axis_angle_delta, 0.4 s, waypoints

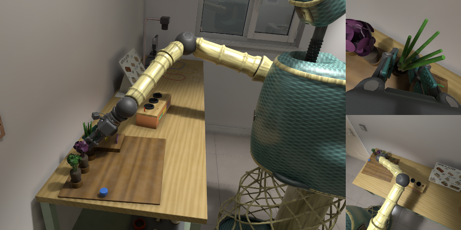R 873 262 94, 65 28 -71, 39 -92 0, 37. Base. Camera 349 1071 735, 18 -87 -47, -97 -24 8

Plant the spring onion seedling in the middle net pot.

position: -0.2 -0.8 7.5; rotation: -0.59 -0.79 0.16 0.1; gripper: 3.7
base: 0.0 0.0 0.0
